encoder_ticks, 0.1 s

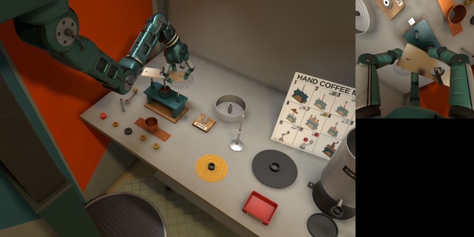R joints -14 25 86 -39 -98 -115, 536 40 964, 0 0 -100, -47 88 -1, 57, tips 0 -36 152, 33 19 152, -32 19 152. Torso joints 790. Base. Camera -157 -611 1774, 48 45 -75, 67 -74 -2
1891,2338,3028,1601,936,745,57,0,-36,152,33,19,152,-32,19,152,790,0,0,2048

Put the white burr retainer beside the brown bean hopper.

1896,2348,3075,1639,953,629,42,0,-20,146,11,6,143,-11,6,144,790,0,0,2048
